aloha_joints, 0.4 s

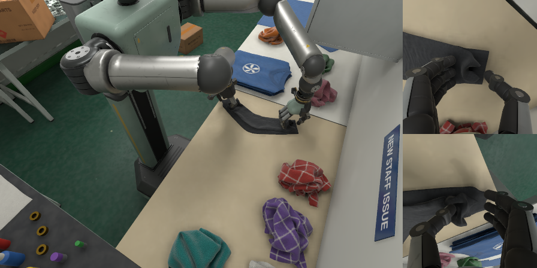R joints 96 -15 -114 101 -49 -7 51, 323 206 817, 2 28 -96, -89 44 11, 49, tips 0 -34 145, 23 33 147, 0 33 146, -23 33 147. L joints 96 22 -123 68 -63 16 -14, 635 214 815, 0 1 -100, 89 46 0, 49, tips 0 34 145, 23 -32 146, 0 -33 146, -23 -32 147. Torso joints 706. Base. Camera 608 -506 1592, -32 49 -81, 87 49 -4
[1.675, 0.384, -2.143, 1.194, -1.107, 0.274, -0.250, 0.39, 0.000, 0.034, 0.145, 0.023, -0.032, 0.146, 0.000, -0.033, 0.146, -0.023, -0.032, 0.147, 1.675, -0.255, -1.996, 1.771, -0.857, -0.126, 0.897, 0.39, 0.000, -0.034, 0.145, 0.023, 0.033, 0.147, 0.000, 0.033, 0.146, -0.023, 0.033, 0.147, 0.706, 0.000, 0.000, 0.000]

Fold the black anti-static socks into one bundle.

[1.721, 0.395, -2.130, 1.212, -1.149, 0.295, -0.255, 0.39, 0.000, 0.035, 0.145, 0.023, -0.032, 0.146, 0.000, -0.033, 0.146, -0.023, -0.032, 0.147, 1.722, -0.231, -1.940, 1.817, -0.898, -0.098, 0.930, 0.39, 0.000, -0.034, 0.145, 0.023, 0.033, 0.147, 0.000, 0.033, 0.146, -0.023, 0.032, 0.147, 0.706, 0.000, 0.000, 0.000]
